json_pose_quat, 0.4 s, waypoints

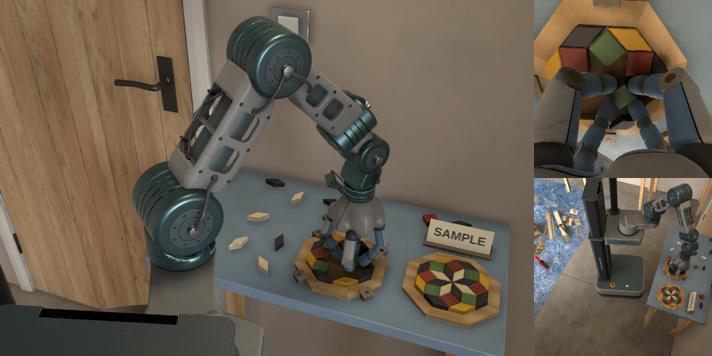R 419 -262 825, 0 0 -100, -23 -97 0, 27, tips 0 -24 157, 22 0 157, 0 23 157, -24 0 157. Base. Camera -432 -164 1626, 81 7 -58, 8 -100 -1
{"arm": {"position": [0.419, -0.262, 0.825], "rotation": [0.000, 0.993, -0.118, 0.000], "gripper": 0.027, "thumb": [0.000, -0.024, 0.157], "index": [0.022, 0.000, 0.157], "middle": [0.000, 0.023, 0.157], "ring": [-0.024, 0.000, 0.157]}, "base": [0.000, 0.000, 0.000]}

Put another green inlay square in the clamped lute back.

{"arm": {"position": [0.418, -0.262, 0.833], "rotation": [0.008, 0.992, -0.123, 0.006], "gripper": 0.022, "thumb": [0.000, -0.022, 0.158], "index": [0.020, 0.000, 0.158], "middle": [0.000, 0.019, 0.158], "ring": [-0.022, 0.000, 0.158]}}
